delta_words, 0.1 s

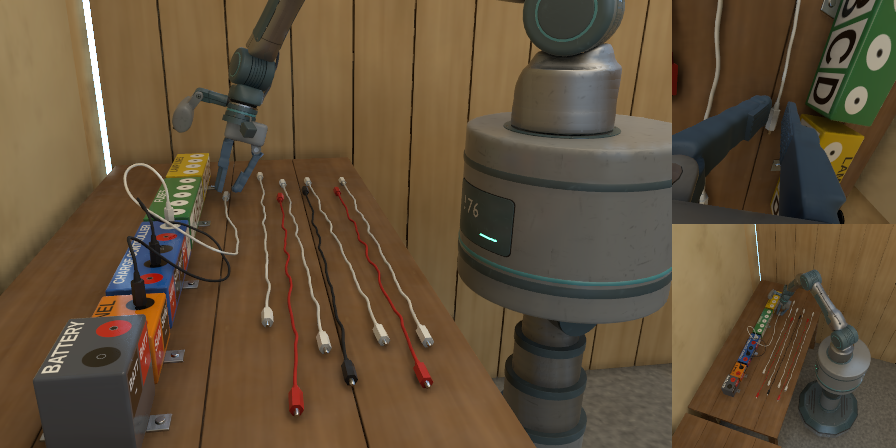R -239 347 1206, -27 94 -19, -95 -29 -12, 17. Base. Camera 1160, 0 34 94, 100 0 0

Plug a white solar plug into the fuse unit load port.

R down 15 near 2 tipaway 0 B500500500
